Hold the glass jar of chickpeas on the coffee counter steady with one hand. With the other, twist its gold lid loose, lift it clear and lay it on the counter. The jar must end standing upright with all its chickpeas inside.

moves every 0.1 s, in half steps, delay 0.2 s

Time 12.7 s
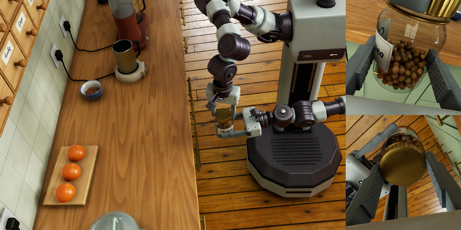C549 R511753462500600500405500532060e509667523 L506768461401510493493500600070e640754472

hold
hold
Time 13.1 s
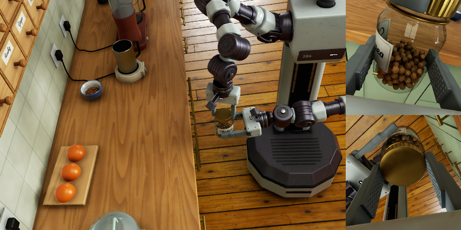C549 R511753462499600500405499532060e509667524 L506768462401510493493500600070e640754472

hold
R503498501500482500500
R503498501500464500500e498506494
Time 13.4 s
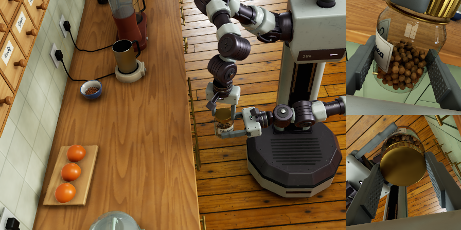C549 R511753462499600500405499532059e509667524 L506768462401510493493500600070e640754472

R503496503500438500500e494510496
R503496503500418500500
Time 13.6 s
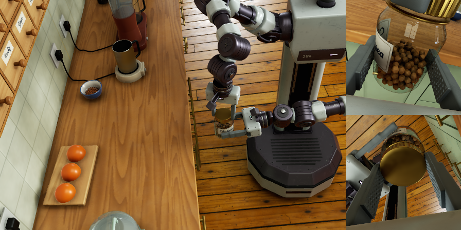C549 R511753462500600500404499529059e509667523 L506768461401510492492500600070e640754472

R503496503499398498500e503500497
R503496501500388500500e502500495
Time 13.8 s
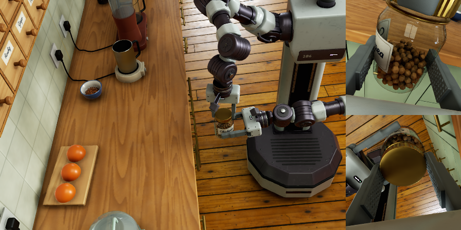C549 R511753462499600500401499511059e509668523 L506768461401510492492500600070e640754472

R503496503500384500500
R503498501500382500500e500504494
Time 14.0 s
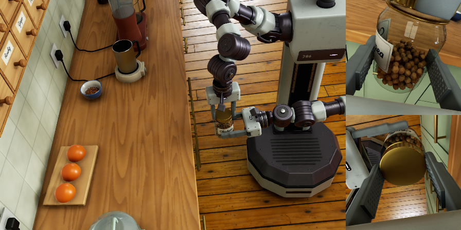C549 R511753462500600500403500477059e509667524 L506768462401510493492500600070e640754472

R503498503500380500500
R503498503500382500500e499506492
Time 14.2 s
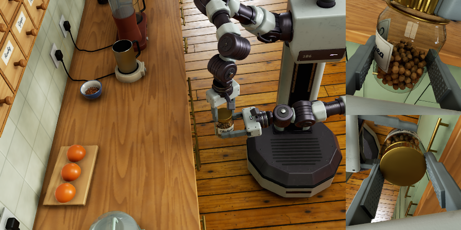C549 R511753462500600500419500441059e509667524 L506768462401510493493499600070e641754472

R503496503500380500500
R503496503500382500500e498508490
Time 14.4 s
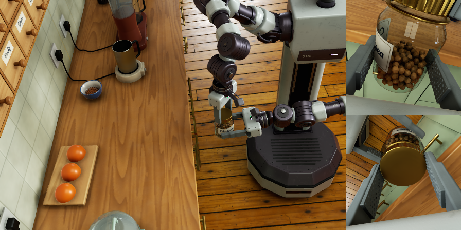C549 R511753462500600500449500414059e509667524 L506768462401510493493499600070e641754472

R503496503500380500500
R503498503500380500500e500506489
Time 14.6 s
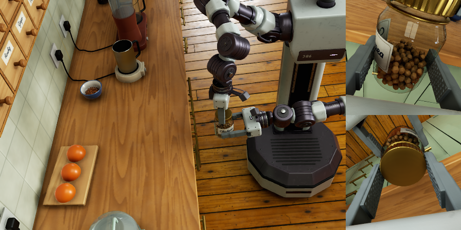C549 R511753462500600500488500401059e509667524 L506768462401510493493499600070e641754472

R503496503501382502500e503502490
R503496503501382502500
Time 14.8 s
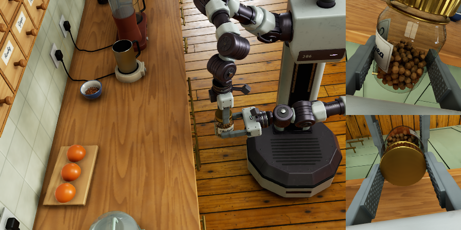C549 R511753462500600500529499404059e509667524 L506768462401510493493499600070e641754472

R503498503501380502500e503502490
R503496503500380500500
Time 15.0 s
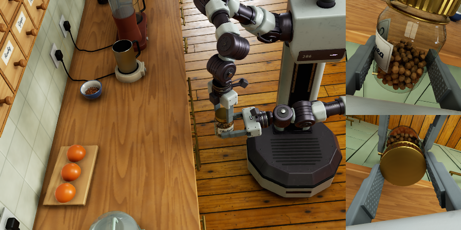C549 R511753462501600500564499423059e509667524 L506768462401510493493500600070e641754472

R502498504500380500500e501504491
R502496504500380500500e506500493
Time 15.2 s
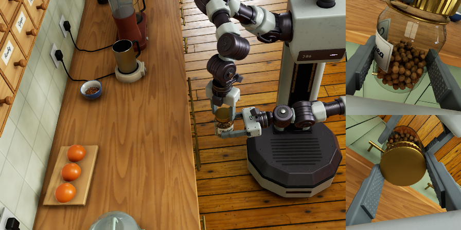C549 R511753462501600500590499456059e509667524 L506768462401509493493500600070e641754472

R503496503499382503500e499506492
R503496503499382503500
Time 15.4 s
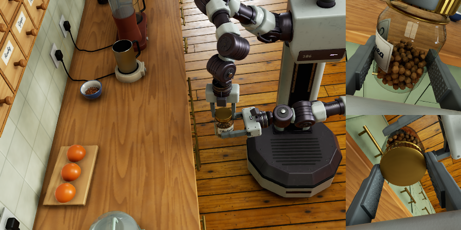C549 R511753462501600500600499495059e509667524 L506768462401510493493500600070e640754472

R503498503499382503500e501502493
R502496504500382500500e501502493
